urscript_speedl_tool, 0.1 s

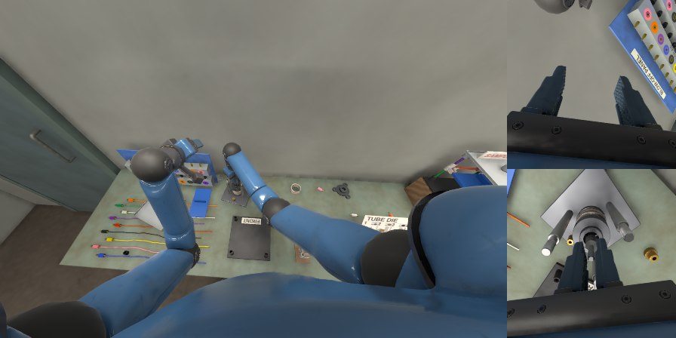R -92 756 482, 0 100 0, 74 0 67, 15. L -214 427 394, 1 63 78, -81 46 -36, 64. Base. Camera 902, 0 81 59, 100 0 0

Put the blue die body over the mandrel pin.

speedl(in_tool([-0.023, 0.008, -0.186, 0.01, -0.01, -0.13]), a=5) # right
rq_move(105) # right
speedl(in_tool([0.000, 0.000, 0.000, 0.00, 0.00, 0.00]), a=5) # left
rq_move(82) # left
set_base([0.000, 0.000, 0.00])
